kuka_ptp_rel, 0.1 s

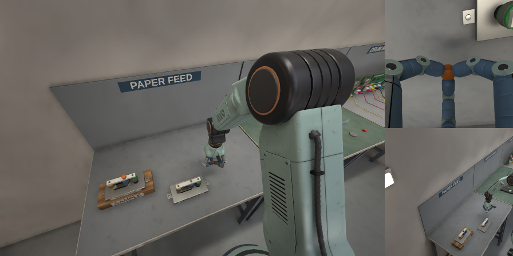R joints 3 24 117 0 33 -58, 427 -24 951, 1 -1 -100, 57 82 0, 12, tips 0 -15 131, 11 7 131, -13 6 131. Torso joints 312. Base. Camera 50 187 1571, 71 -20 -67, -27 -96 0

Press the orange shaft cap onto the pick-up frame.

PTP_REL {A1 -3.10, A2 -1.34, A3 1.82, A4 -0.49, A5 -0.66, A6 1.96}
GRIP(0.0)
